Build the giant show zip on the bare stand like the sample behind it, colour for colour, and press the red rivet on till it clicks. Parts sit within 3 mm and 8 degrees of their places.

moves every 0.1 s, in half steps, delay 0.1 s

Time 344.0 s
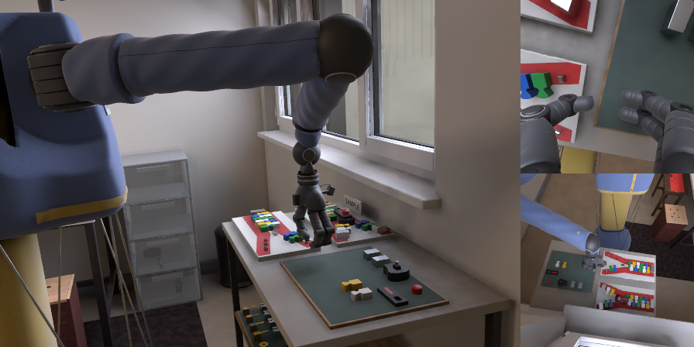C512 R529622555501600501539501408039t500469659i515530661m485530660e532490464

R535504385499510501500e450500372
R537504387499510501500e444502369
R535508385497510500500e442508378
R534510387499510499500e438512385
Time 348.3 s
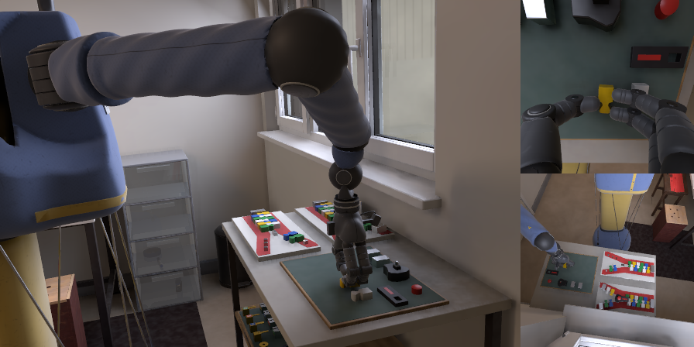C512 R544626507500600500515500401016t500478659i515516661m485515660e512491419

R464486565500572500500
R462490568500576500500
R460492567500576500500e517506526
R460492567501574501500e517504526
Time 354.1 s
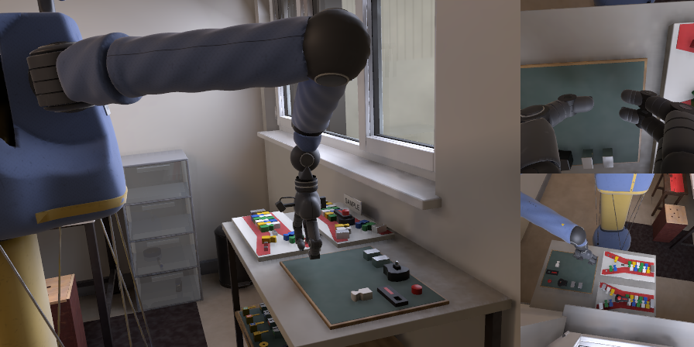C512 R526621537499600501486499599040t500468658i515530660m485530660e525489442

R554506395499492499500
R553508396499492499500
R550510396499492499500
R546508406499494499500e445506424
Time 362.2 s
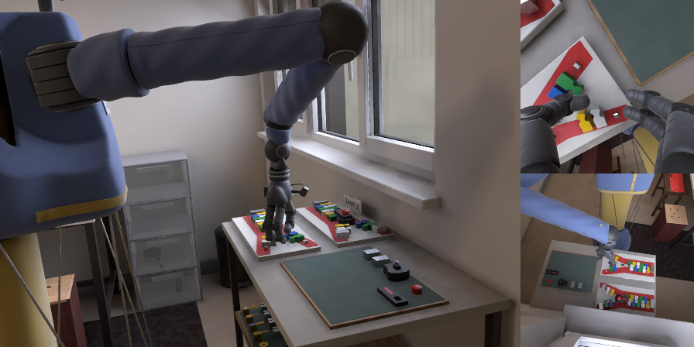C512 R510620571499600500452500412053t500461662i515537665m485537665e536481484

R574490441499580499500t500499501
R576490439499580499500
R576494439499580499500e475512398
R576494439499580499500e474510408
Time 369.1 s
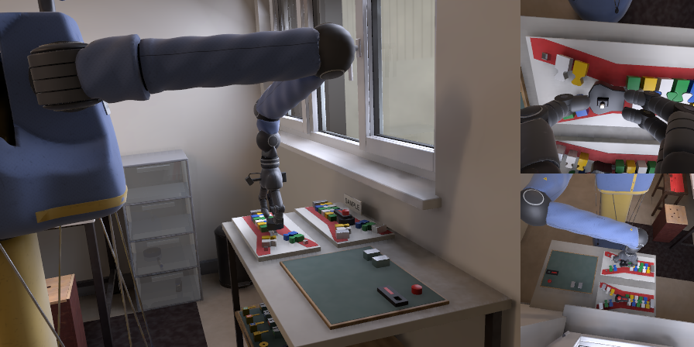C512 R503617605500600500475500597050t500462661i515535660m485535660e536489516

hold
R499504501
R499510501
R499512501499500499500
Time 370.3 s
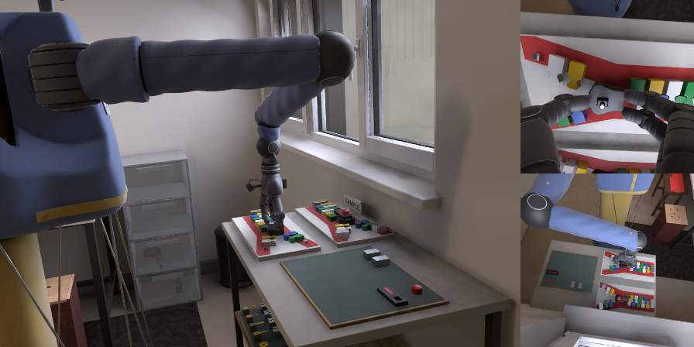C512 R503623605500600499476501597050t500462661i515534660m485534660e535493517

hold
hold
R497502503t500508498i500495499m500495499
Rt500503499i500498499m500498499
Rt500499501i500501501m500501501
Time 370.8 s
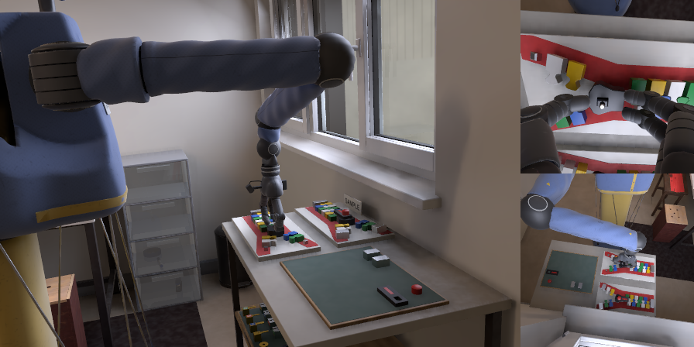C512 R503624605500600499476500597050t500462661i515534660m485534660e535494517

Rt500498503i500502503m500502503
R499496501t500497504i500503504m500503504
R497492500t500499502i500502504m500502504
R500484497499498499500t500501499i500501502m500501502
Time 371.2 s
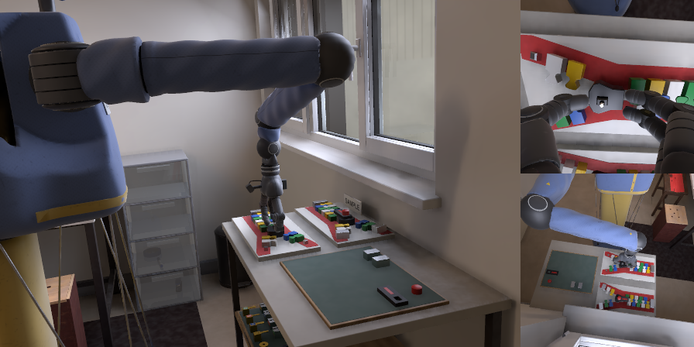C512 R503623606500600500476500597055t500459664i515537664m485537664e535494517

R503476491499496499500i500501501
R510468474500490500500t500501499e506468435
R521466454500482500500t500500501
R537472431500474500500
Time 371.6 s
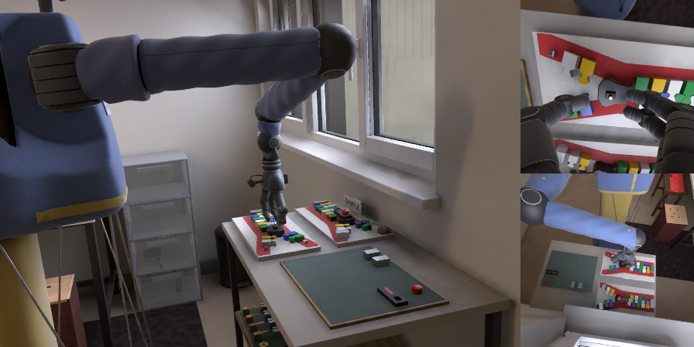C512 R505617601501600500471501596054t500461663i515538665m485538665e536489514

R546486412499468501500
R551496400499462501500e497484356
R553502396500460500500e490484355
R553504399500460500500e485488355
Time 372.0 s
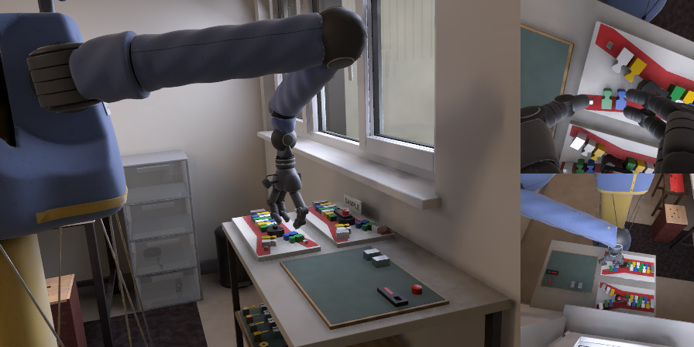C512 R516614581500600500447500585055t500461664i515538665m485538665e536483493

R551506398500462500500e478494359
R551506398499462499500e474496367
R554506397499460499500e468496370
R554508397497460500500e464500371
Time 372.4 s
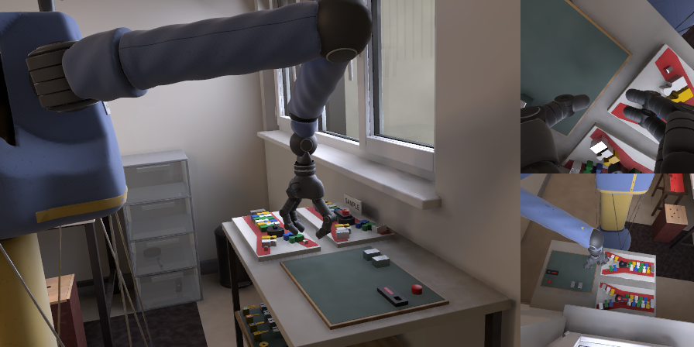C512 R528615558500600500424500565055t500461664i515538665m485538665e533480469

R553508399499462501500e462504383
R553506399500462500500e457498384
R551508400499460499500e455522384
R553512399499460499500e450540383
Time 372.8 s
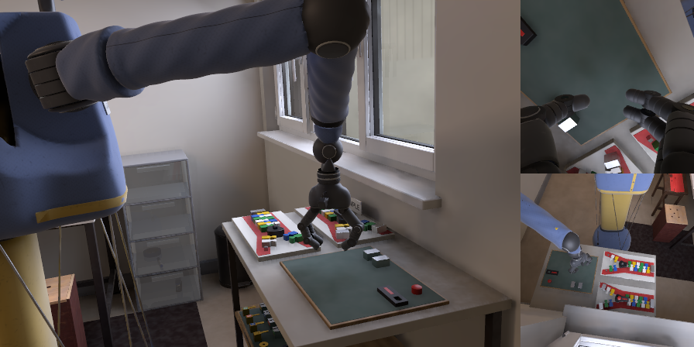C512 R541617535499600500408499539055t500461664i515538665m485538665e526478447

R553512399499462499500
R553512399499462499500
R552510403499462499500e453524418
R550512402499462499500e452534420
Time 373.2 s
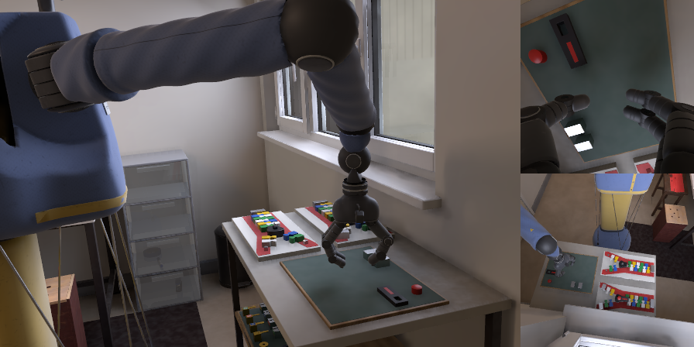C512 R553620513499600500401499511055t500461664i515538665m485538665e518483429

R550514402499462499500e456524432
R546512412499466499500
R537510428499472499500
R526508451499480499500
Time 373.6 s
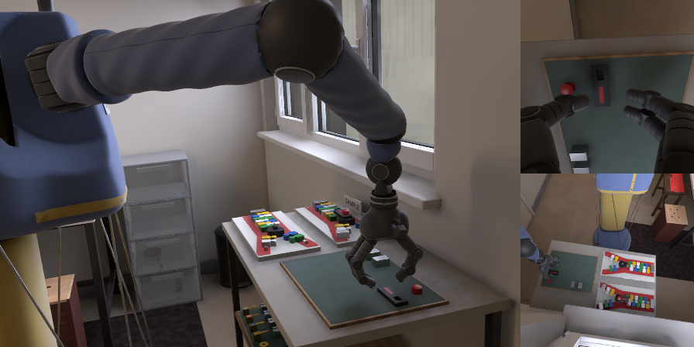C512 R564623492499600500401499483055t500461664i515538665m485538665e510486416

R514504470499488499500
R507502487
hold
R497500503500500500500
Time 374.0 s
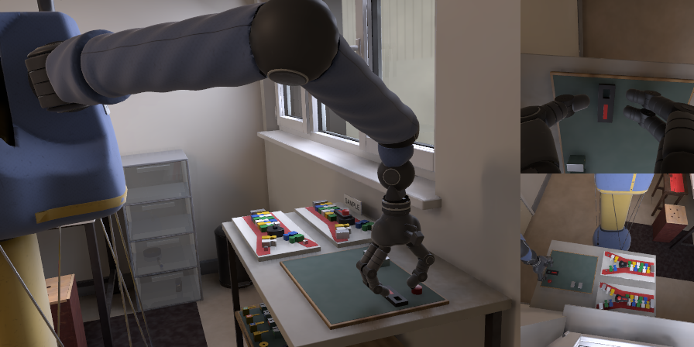C512 R567624486499600499403499476055t500461664i515538665m485538665e508486413

hold
R497502503t500502497i500496495m500496495
R494516503t500505494i500495495m500495495
R494528503i500495496m500496496
R496530502499500499500i500496499m500497499e495534490
R499524501i500494500m500495500e494536489
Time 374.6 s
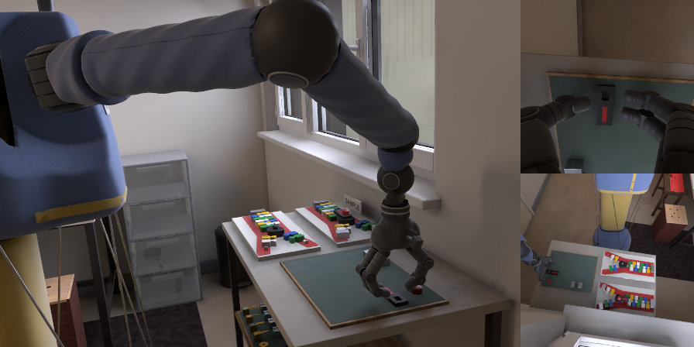C512 R567627486499600499403499476046t500465659i515533661m485533660e509488414

R497514500t500501500m500495500
R497504503t500502501i500495500m500495500
Ri500494500m500495500
Rt500506500i500494500m500495500
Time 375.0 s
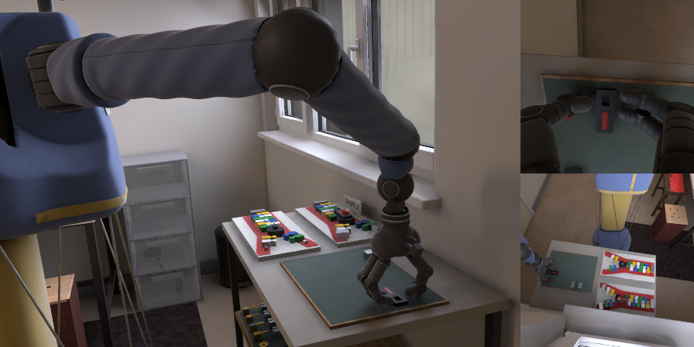C512 R567630486499600499403499476039t500466658i515527660m485528660e509491414

Ri500494500m500495500
Rt500505500i500494500m500495500
Rt500504500i500494500m500495500
Rt500504500i500494500m500495500
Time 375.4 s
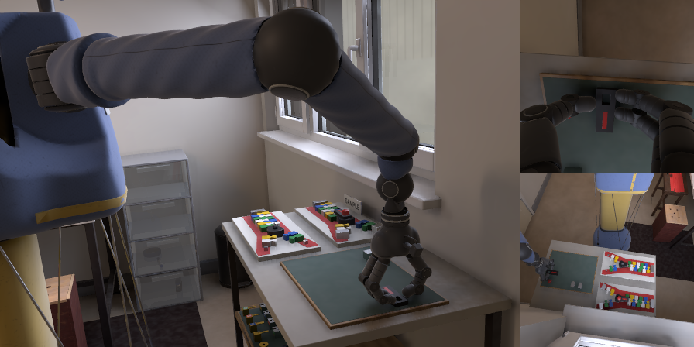C512 R567630486500600499403499476027t500472659i515520661m485522660e509491414

Rt500499499i500499499m500495500
Rt500502498i500498498m500499499
Rt500505497i500497497m500498498
Rt500507497i500495498m500498498
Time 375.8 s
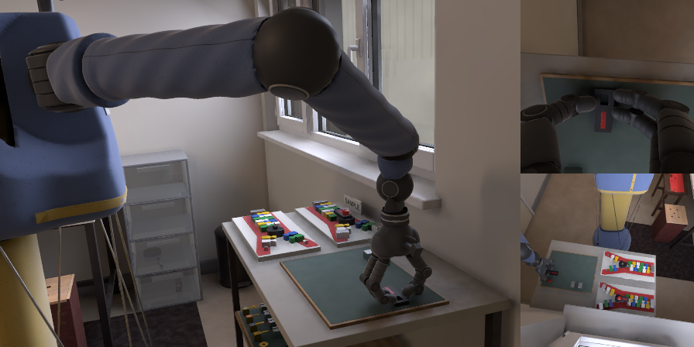C512 R567630486500600499403499476024t500472659i515518660m485518661e509491414

Rm500497498
R493490507t500508497i500493498m500495498
R487478520
R472474551
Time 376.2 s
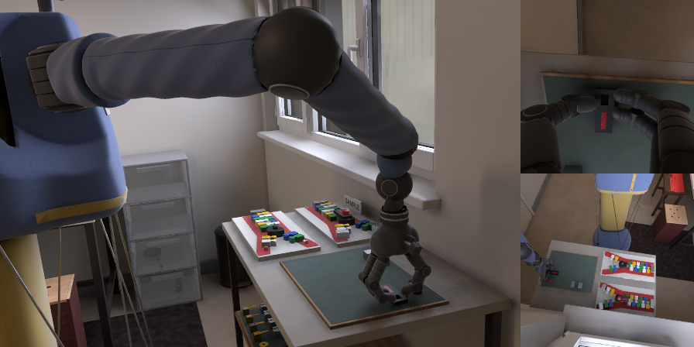C512 R566629487500600499403499476024t500473659i515519661m485519660e508491413

R455476581
R446478600e521502528
R442480604e525500537
R442482607e527500539
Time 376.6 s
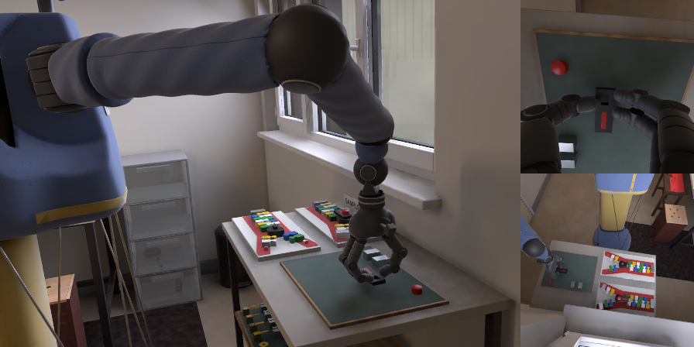C512 R557624504500600499403500476024t500473659i515519661m485519661e513490419

R442482607e527502541
R439484607
R439486607
R440486608e527500553
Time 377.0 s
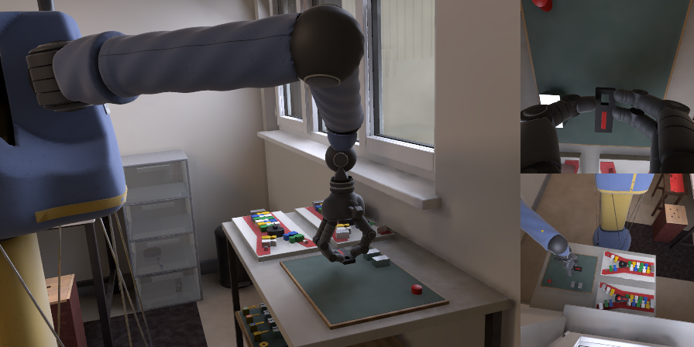C512 R544620527500600499403500476024t500473659i515519661m485519661e521489434

R440486608e528494561
R440484608e525504564
R440488608e524506566
R439490607e521508571
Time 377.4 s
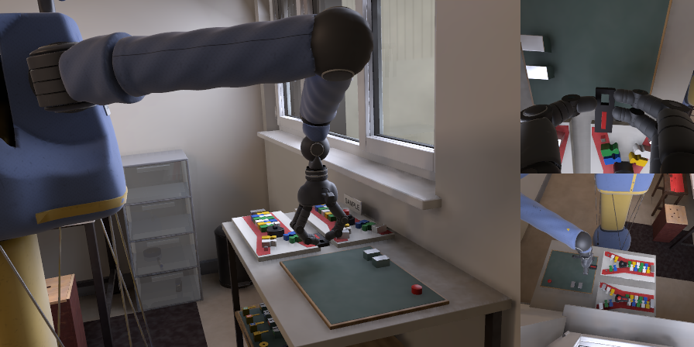C512 R531617551500600499403500476024t500473659i515519661m485519661e530488454

R439488610e520506570
R438492608e516510577
R439490610e513508577
R439494610e509510582
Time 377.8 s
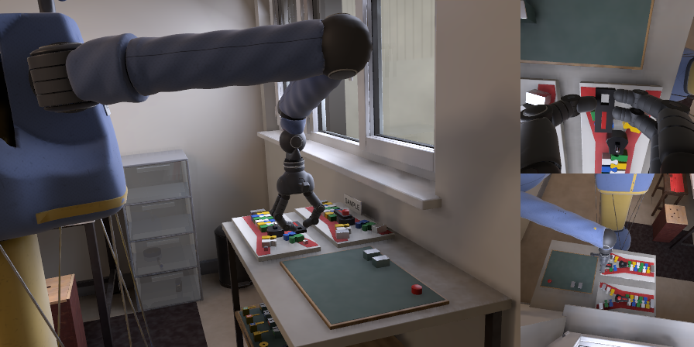C512 R518614575500600499403500476024t500473659i515519661m485519661e535488479

R440498608e506512579
R446504597e503506568
R454506582e498478564
R467504559e497474538
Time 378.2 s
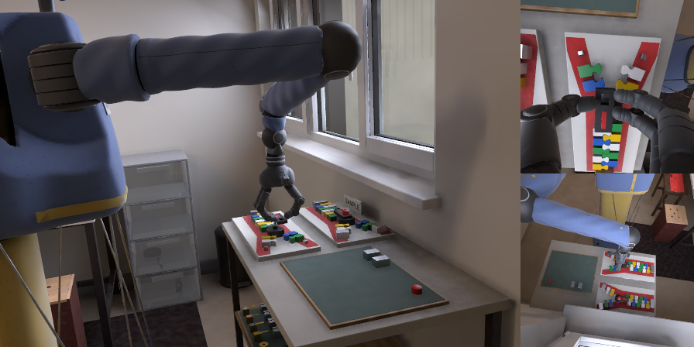C512 R506614597500600499403499476024t500473659i515519661m485519661e537489505

R479502538e499492507
R488502516
hold
hold
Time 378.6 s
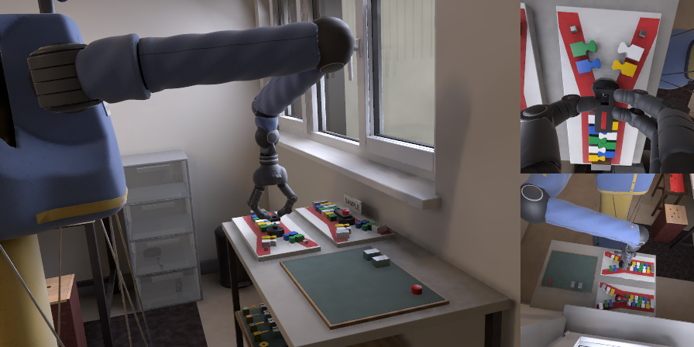C512 R502615604500600499403499476024t500473659i515519661m485519661e535485517

R499502501501498501500
hold
R499500501
hold
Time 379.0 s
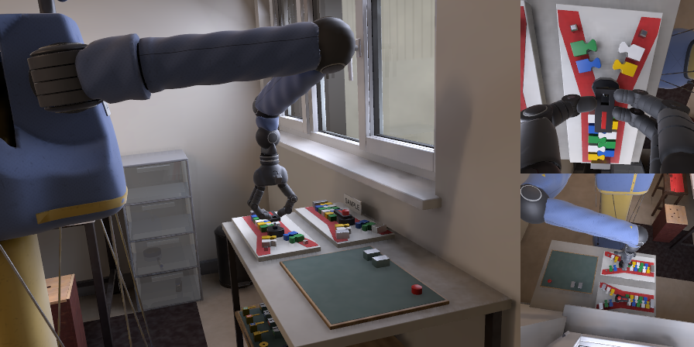C512 R502615604499600500403499475024t500473659i515519661m485519661e535486516

hold
hold
R499500499
hold
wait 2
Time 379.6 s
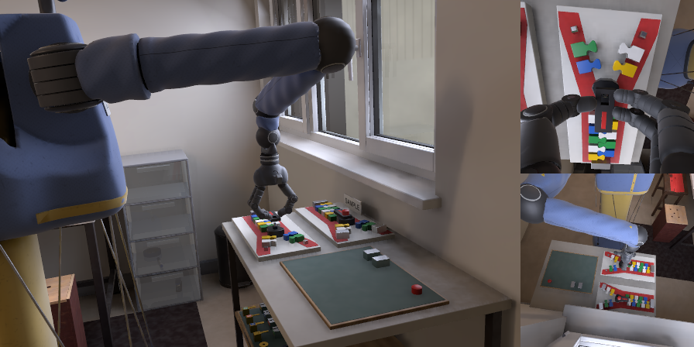C512 R502615604499600500403499475024t500473659i515519661m485519661e535485515

R497504503
R497508503
R499512501
R499512501499502499500
R497512500
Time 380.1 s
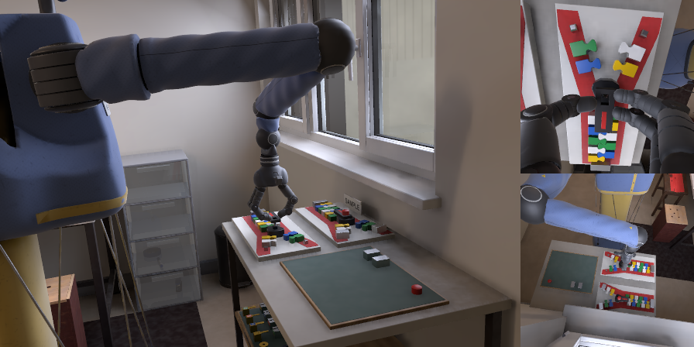C512 R502616604499600499403499475024t500473659i515519661m485519661e535487516

R496512502
R497512500
R497512500
R499512501
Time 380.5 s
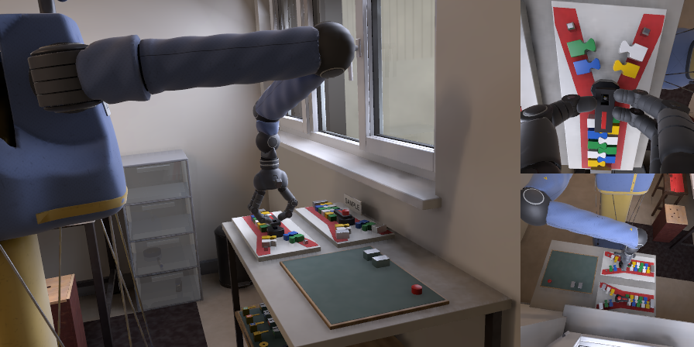C512 R502618604499600499403499476024t500473659i515519661m485519661e535488517

R499512501
R499512501
R499512501
hold
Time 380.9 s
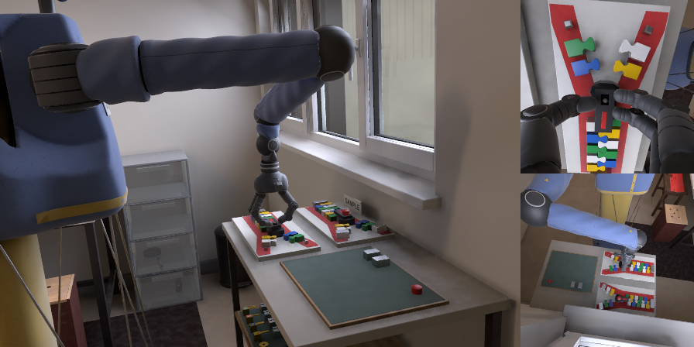C512 R502621604499600499403499476024t500473659i515519661m485519661e535490517

hold
Rt500506498m500494497
R497502500t500503499i500497499m500497499
R497504500t500500499i500501500m500501500
